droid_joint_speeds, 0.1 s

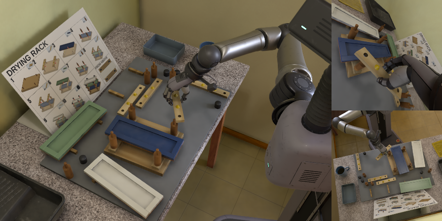R joints 107 99 74 135 -106 -59 26, 399 -255 156, 0 0 -100, 97 25 0, 22, tips 13 22 104, 20 57 105, 5 57 105, -8 35 47. Torso joints 718. Base. Camera 345 574 1055, 7 -65 -75, -99 -12 1

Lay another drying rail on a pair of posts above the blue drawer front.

[0.01, -0.72, -0.04, 0.09, -0.57, -0.45, 1.65, 0.91, 0.000, 0.000, 0.000, 0.000, 0.000, 0.000, 0.000, 0.000, 0.000, 0.000, 0.000, 0.000, 0.000, 0.000, 0.000, 0.00]
